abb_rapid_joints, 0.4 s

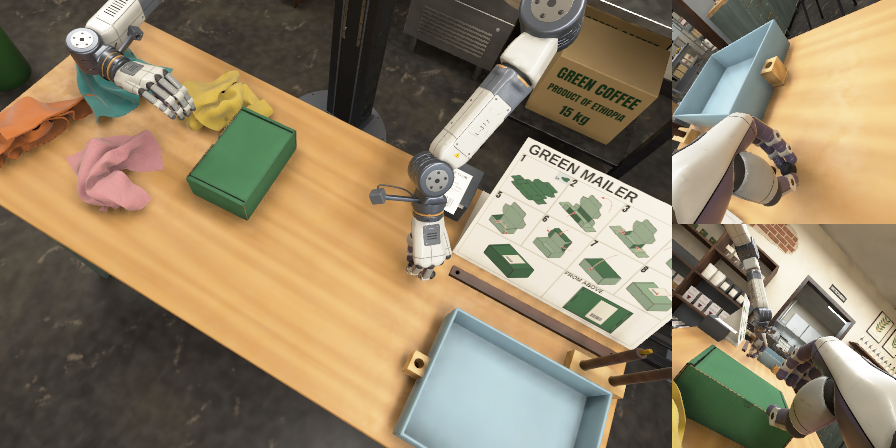R joints 48 8 -27 42 108 -86 -96, 602 -2 138, -8 72 -69, -13 68 72, 32, tips 15 23 124, 21 70 126, 4 70 125, -12 71 122, -27 73 110. L joints 81 69 -120 79 45 -41 92, 542 582 32, 0 0 -100, -68 -73 0, 9, tips 15 -33 124, 24 -56 125, 6 -59 125, -10 -43 56, -22 -41 51. Torso joints 754. Base. Camera 930 590 884, -38 -21 -90, -60 80 7
T_ROB_R: MoveAbsJ [47.7,8.1,-26.6,42.3,108.3,-86.3,-96.3], vmax, fine, tool0;
T_ROB_R: g_MoveTo 31.6;
T_ROB_R: Set_thumb [14.9,23.4,124.2];
T_ROB_R: Set_index [21.0,70.2,125.5];
T_ROB_R: Set_middle [3.9,69.9,125.2];
T_ROB_R: Set_ring [-12.4,70.6,121.9];
T_ROB_R: Set_little [-27.1,73.0,109.6];
T_ROB_L: MoveAbsJ [80.9,68.7,-119.5,78.5,44.9,-41.1,92.0], vmax, fine, tool0;
T_ROB_L: g_MoveTo 9.4;
T_ROB_L: Set_thumb [14.8,-32.8,124.5];
T_ROB_L: Set_index [23.5,-55.9,125.3];
T_ROB_L: Set_middle [6.0,-58.6,125.3];
T_ROB_L: Set_ring [-9.9,-43.0,55.8];
T_ROB_L: Set_little [-21.7,-41.5,50.8];
Set_torso [753.9];
Set_base [0.0,0.0,0.0];

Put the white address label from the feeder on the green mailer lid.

T_ROB_R: MoveAbsJ [47.7,8.1,-26.7,42.3,108.2,-86.2,-96.2], vmax, fine, tool0;
T_ROB_R: g_MoveTo 31.9;
T_ROB_R: Set_thumb [15.0,23.3,123.9];
T_ROB_R: Set_index [21.1,70.1,125.5];
T_ROB_R: Set_middle [3.9,70.2,125.6];
T_ROB_R: Set_ring [-12.5,71.1,121.9];
T_ROB_R: Set_little [-27.1,72.9,109.6];
T_ROB_L: MoveAbsJ [80.0,67.5,-122.0,80.4,41.1,-41.0,98.4], vmax, fine, tool0;
T_ROB_L: g_MoveTo 0.0;
T_ROB_L: Set_thumb [14.8,-35.8,123.5];
T_ROB_L: Set_index [23.5,-54.9,124.3];
T_ROB_L: Set_middle [6.0,-56.6,124.3];
T_ROB_L: Set_ring [-10.0,-43.2,55.6];
T_ROB_L: Set_little [-21.1,-40.7,51.3];
